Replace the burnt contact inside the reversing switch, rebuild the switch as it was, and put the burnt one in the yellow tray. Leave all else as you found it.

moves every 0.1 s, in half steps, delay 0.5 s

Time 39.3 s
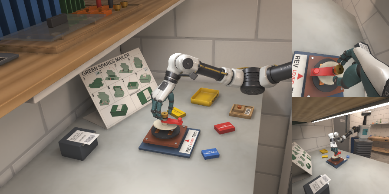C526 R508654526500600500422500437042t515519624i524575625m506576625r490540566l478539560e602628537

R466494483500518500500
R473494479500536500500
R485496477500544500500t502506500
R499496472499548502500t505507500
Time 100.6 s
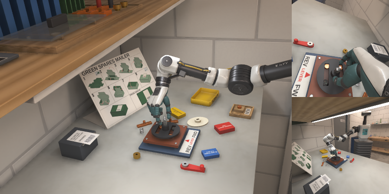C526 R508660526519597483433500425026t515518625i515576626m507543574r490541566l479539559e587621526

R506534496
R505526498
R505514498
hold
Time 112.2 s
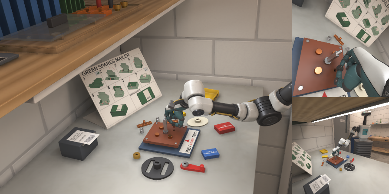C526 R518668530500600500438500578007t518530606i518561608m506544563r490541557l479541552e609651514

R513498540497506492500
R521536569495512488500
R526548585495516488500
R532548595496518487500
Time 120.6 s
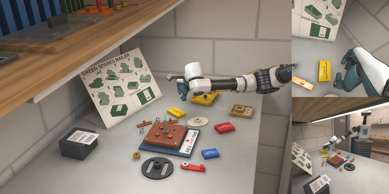C526 R532661576493599514486486598016t517525606i517569608m506544574r490540566l479539560e621633544

B469507430
B472506437
B477505448
B483504462
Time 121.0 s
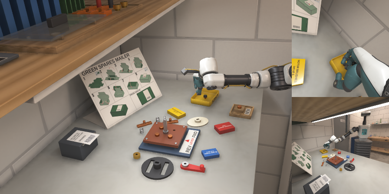C526 R569660596495599515503486599016t517525606i517569608m506544574r490540566l479539560e650632551

B490502478
hold
hold
hold
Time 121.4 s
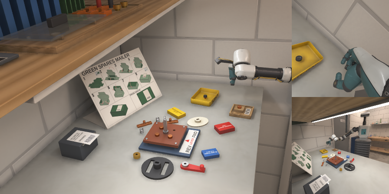C526 R612660610497599515521486597016t517525606i517569608m506544574r490540566l479539560e682633550

hold
hold
hold
hold
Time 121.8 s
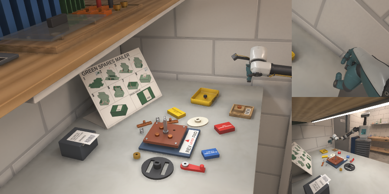C526 R621660612498599515525486596016t517525606i517569608m506544574r490540566l479539560e689633549

hold
hold
R492496480498492499500t500499500
R483496460496482500500
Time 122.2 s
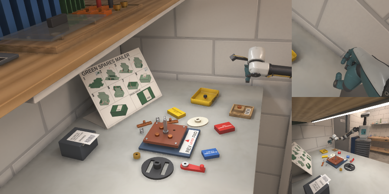C526 R621661613498599515525486596016t517525606i517569608m506544574r490540566l479539560e689633550

R470502435494468499500
R461510415490456497500
R450522396488448496500
R445528388487446495500
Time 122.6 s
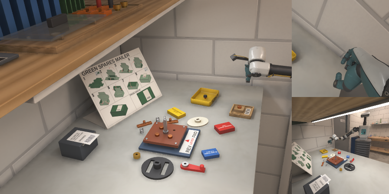C526 R621661612498599515524486596016t517525606i517569608m506544574r490540566l479539560e689633550

R448534397489450495500
R455536412492456494500
R468542436494466495500
R481540459495478497500
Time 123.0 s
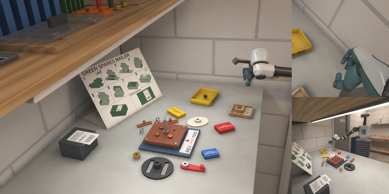C526 R614662598497600509499491600017t517525606i517569608m506544574r490540566l479539560e692637547

R492526480
R499508493
hold
hold
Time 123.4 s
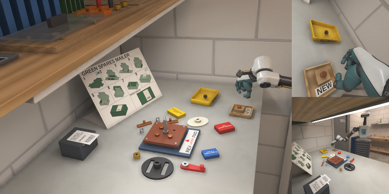C526 R604670578500600502466498594017t517525606i517569608m506544574r490540566l479539560e688648536

hold
hold
R498498499
R497498501
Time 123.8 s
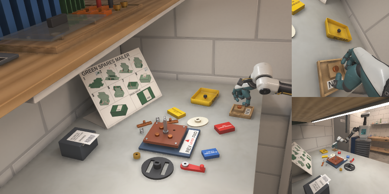C526 R603675574500600500459500591017t517525606i517569608m506544574r490540566l479539560e688650533

hold
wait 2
R499510497
R499524497
R499530497
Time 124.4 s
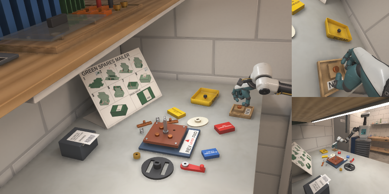C526 R602675574500600500460500591017t517525606i517569608m506544574r490540566l479539560e688650533

R499524497
R499512497
R501502498
Ri500501500
R501498498
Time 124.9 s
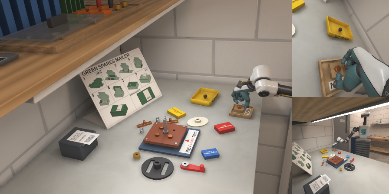C526 R602680574500600500460500591017t517525606i517569608m506544574r490540566l479539560e688652531

Rt500505500i500496500
hold
Ri500496501
Ri500496501
Rt500501500i500495500
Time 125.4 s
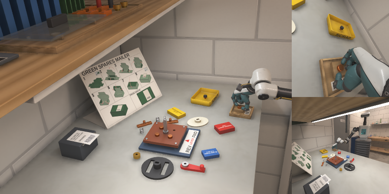C526 R602681574500600500459500591017t517525606i517569607m506544574r490540566l479539560e688652530

Rt500502500i500495500
Ri500501500
Rt500501499i500498499
Rt501503498i501496498m500500497r500500497l500500497
Rt501502499l501500497
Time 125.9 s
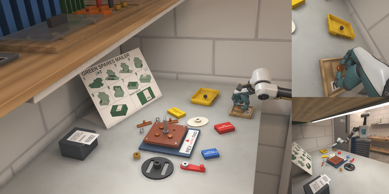C526 R602681574500600500460500591009t517530606i518564608m506544574r490540566l479539560e688652530

Rm500500497r500500497
R499490497t500501500i500498500m500500497r500500497l500500498
R499482497m500500497r500501498
R498474499l500501499
R501474498l500501499
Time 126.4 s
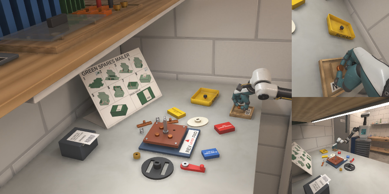C526 R602681574500600500460500591007t518531606i518562607m506544571r490540563l479539557e688652530

R501472498
R501470498
R499466497
R502462501501502498500
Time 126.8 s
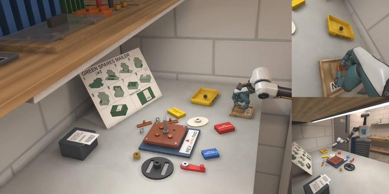C526 R602678574500600500460500591007t518531606i518562608m506544568r490541561l479540555e688651531

R512462524505510491500
R525466551508520484500
R531472559507526481500
R530474551506524480500
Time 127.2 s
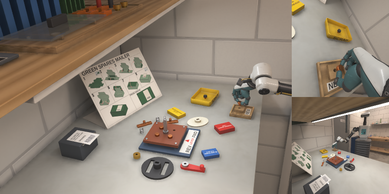C526 R602673574500600500460500591007t518531606i518562608m506544568r490541561l479540555e687650534

R527476539505522482500
R524478528505518487500
R515484514504510493500
hold
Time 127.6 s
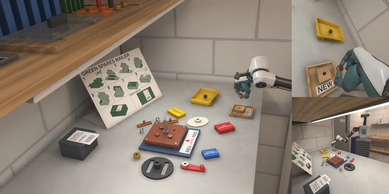C526 R607667584511599503473500596007t518531606i518562608m506544568r490541561l479540555e683646537

hold
hold
B500500501
B504499509
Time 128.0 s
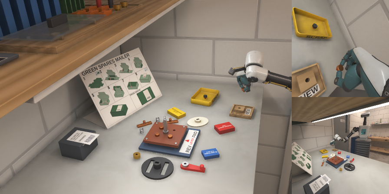C526 R611664590519598504483499599007t518531606i518562608m506544568r490541561l479540555e678644539

B512499524
B520498541
B528498555
B533497565
B536497571
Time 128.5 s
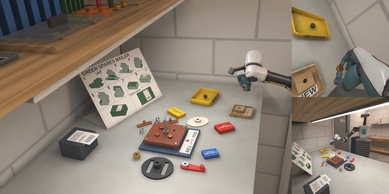C526 R609663589519598505481499598007t518531606i518562608m506544568r490541561l479540555e677644539

B535497572
B532498566
B527498557
B521499544
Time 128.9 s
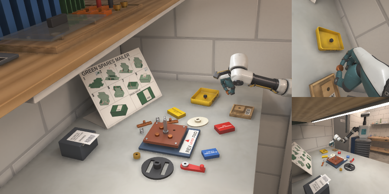C526 R573664576518598508465499594007t518531606i518562608m506544568r490541561l479540555e652644538

B513499527
hold
hold
hold
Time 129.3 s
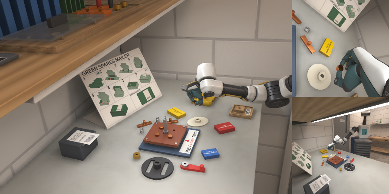C526 R536664555517598511449499586007t518531606i518562608m506544568r490541561l479540555e620644532

hold
hold
hold
hold
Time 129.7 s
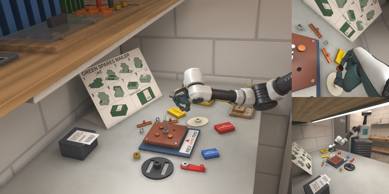C526 R531663551516598511446499584007t518531606i518562608m506544568r490541561l479540555e613644530

hold
hold
R497494487498498504500
R488496476497496505500t499501499i501497498
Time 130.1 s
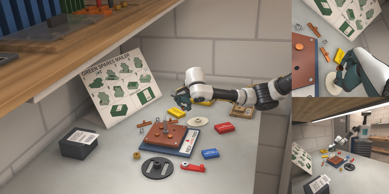C526 R531664551516598511446499584007t518531606i518562608m506544568r490541561l479540555e613644530

R476500459494494508500
R470508444492492512500
R466516435490490515500
R464522434488490514500
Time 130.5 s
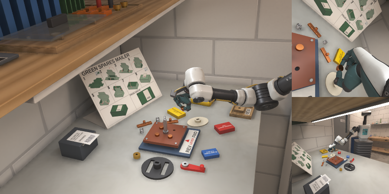C526 R531663551515598511446499584007t518531606i518562608m506544568r490541561l479540555e612644529

R468528443489492512500
R476528459493494510500
R486528475496496507500
R495524488
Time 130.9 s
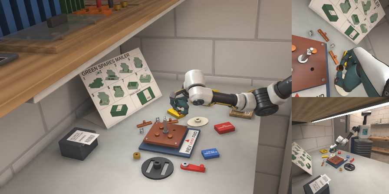C526 R525665540507600506441499581007t517531606i518562607m506544568r490541561l479540555e610648522

R501514494499500502500
hold
hold
hold
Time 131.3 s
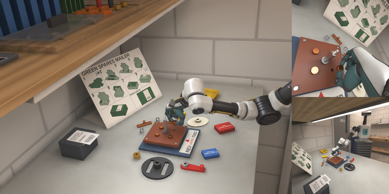C526 R519672531501600501438500578007t517531606i518562607m506544568r490541561l479540555e610652514

hold
R501498498
R501500498
R501502498
R503504499
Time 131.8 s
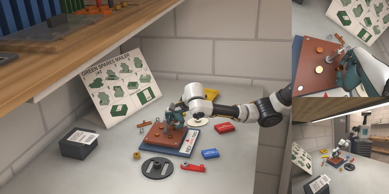C526 R519674530500600500438500578007t517531606i518562607m506544568r490541561l479540555e611653513

R503506499
hold
hold
R501496498501500498500
hold
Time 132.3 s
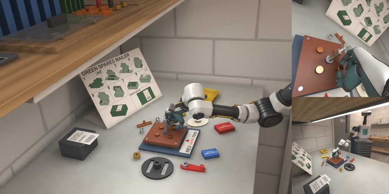C526 R518675530500600500438500578007t517531606i518562607m506544568r490541561l479540555e611653513

R504496497500500500500
R504496497
R503496499
hold
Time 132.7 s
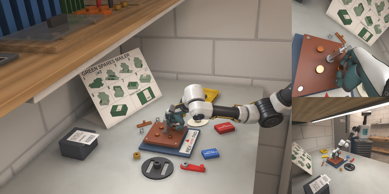C526 R518676531500600500438500578007t517531606i518562607m506544568r490541561l479540555e611653513

R501504498
R501510498
R503508499
R503500499
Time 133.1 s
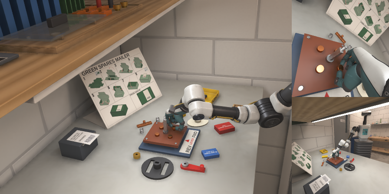C526 R519676530501600500438500578007t517531606i518562607m506544568r490541561l479540555e611653513

hold
hold
Ri500499500
Rt500500499i500499500
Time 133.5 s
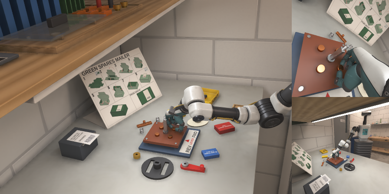C526 R519678531501600500438500578007t517531606i518562607m506544568r490541561l479540555e611653513

Rt500498500i500502500
Rt500495500i500504499
Rt499493502i499507499m500500502r500500501l500500501
Rt500495500i499505500m500500504r500500502l500499502
Rt500498500m500500504r500499504l501499503
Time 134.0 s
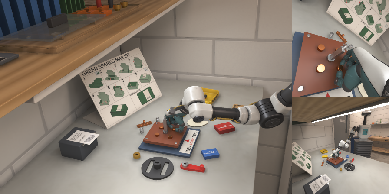C526 R519678531501600500438500578007t517531606i518562608m506544568r490541561l479540555e611653513

Rm500500503
Rm500500502l500500502
Rm500500502r500500502
R501484498l500500501
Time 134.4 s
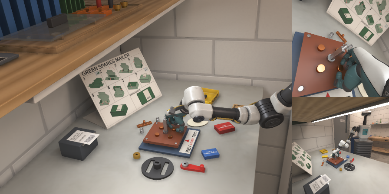C526 R519678531501600500438500578016t517525607i518568607m506544569r490541561l478540555e611653513

R501462498
R501434494500496500500
R499412488499490502500
R492398476496476503500
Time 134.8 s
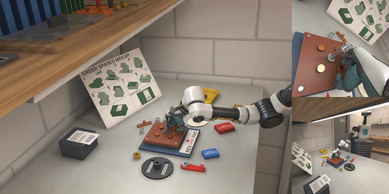C526 R519678531501600500438500578017t517524606i517569607m506544574r491540565l479539559e611653513

R484398460495460504500
R478410446493444505500
R473430434491432504500
R471454429491428504500
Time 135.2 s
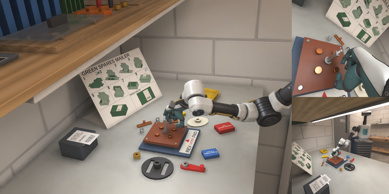C526 R518664529500600500434500575017t517524606i517569607m506544574r491540566l479539559e608651515

R470472426488426505500
R469486425487424504500
R466500426487424503500
R465512424487424500500
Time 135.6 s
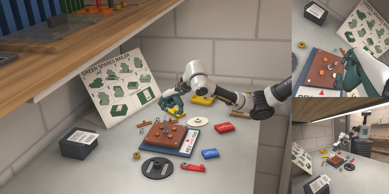C526 R513648518498600494409501542017t517524606i517569607m506544574r491540566l479539559e603645518

R465524424488424498500
R466540426488424496500
R466556426488426496500
R471568433488436496500
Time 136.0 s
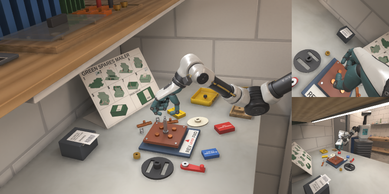C526 R507646504501599487400500496017t517524606i517569607m506544574r491540566l479539559e598641518

R478574446493448496500
R487572464496464498500
R495564479498480499500
R502544492
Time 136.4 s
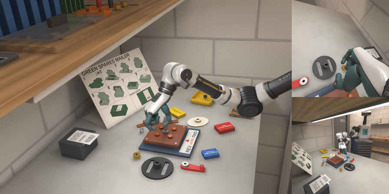C526 R499656487514597482420501440017t517524606i517569607m506544574r491540566l479539559e587636508

R502520496
R503500499501500503500
hold
hold
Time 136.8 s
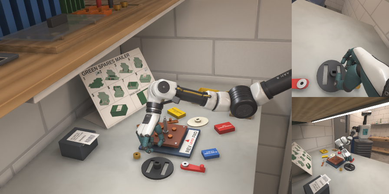C526 R497671481520596483435500424017t517524606i517569607m506544574r491540566l479539559e579630498

hold
Rt500500501i499501502
Rt501495509i498508511
Rt500482517i497522517
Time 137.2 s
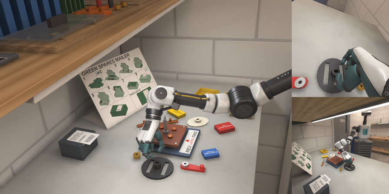C526 R497672481519597483435500424017t517524606i517569607m506544574r491540566l479539559e580631498

Rt500471515i499528513
Rt501472506i501522504
Rt498482500i501513499
hold
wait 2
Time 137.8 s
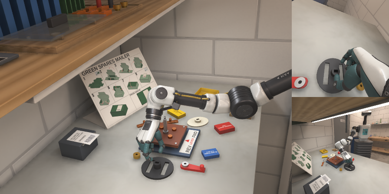C526 R497672481519597483435500424047t517506623i514593625m506544574r491540566l479539559e580631498

hold
hold
hold
hold
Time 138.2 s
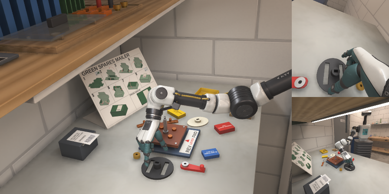C526 R497672481519597483435500424071t515488623i515605624m506544574r491540566l479539559e580631498

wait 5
Rt500511502i500488502
Rt500516501i500483501
Rt500514501i500485501
Rt500510500i500488500
Rt500512500i500487500
Rt500512500
Rt500509500i500495500
Rt500500499i500497500
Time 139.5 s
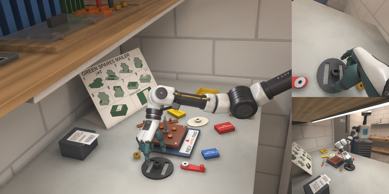C526 R497672481519597483435500424048t516503625i515589625m506544574r491540566l479539559e580631498

Rt500504499i501492499m500500497r499501498l500500498
Rt499500500i500498500m499500500r499500500l500500501
R504500497t500506500i500496500m500500499r500500499l501500500
R503516495501496498500t500501500i500504500m500500502r500500501l500500501
